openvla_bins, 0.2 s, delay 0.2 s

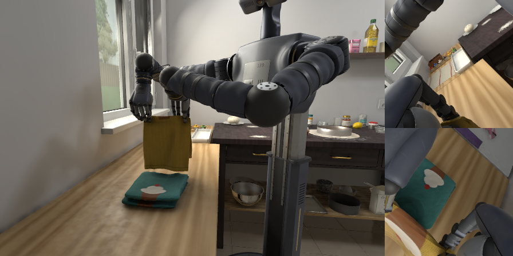R -175 -37 861, 5 85 53, -12 53 -84, 1, tips 15 35 125, 21 50 126, 8 51 126, -12 47 122, -28 49 109. L -26 -39 844, 5 85 52, -12 53 -84, 3, tips 15 -35 125, 21 -52 126, 7 -54 127, -13 -49 123, -28 -49 109. Base. Camera 1206, 0 -99 -17

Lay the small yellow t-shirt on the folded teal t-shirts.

128 133 126 129 128 128 0 128 128 128 128 128 128 128 128 128 128 128 128 128 128 128 128 133 126 130 128 128 0 128 128 128 128 128 128 128 128 128 128 128 128 128 128 128 128 128 128
